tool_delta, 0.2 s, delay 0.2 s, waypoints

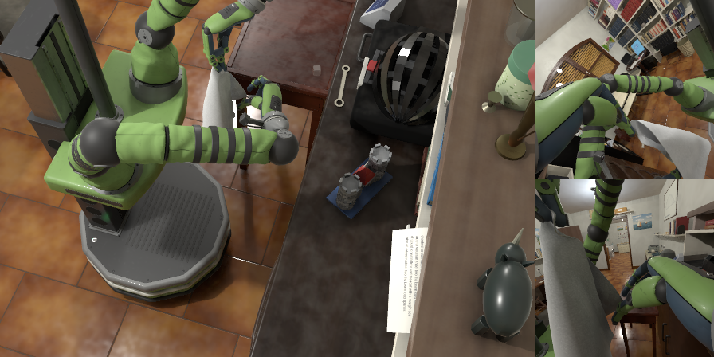R -40 1218 901, -51 68 53, 42 -34 84, 20, tips 16 16 147, 15 68 144, 6 34 82. L -96 1056 872, -10 93 -35, 88 25 40, 0, tips 16 -32 147, 15 -43 145, 7 -37 67. Camera 2548, 1 88 48, 100 -1 0

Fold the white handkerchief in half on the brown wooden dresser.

R500500500499500501501t499498499i500500500m500500500 L499500500500499500500t501469495i507532480m500500499
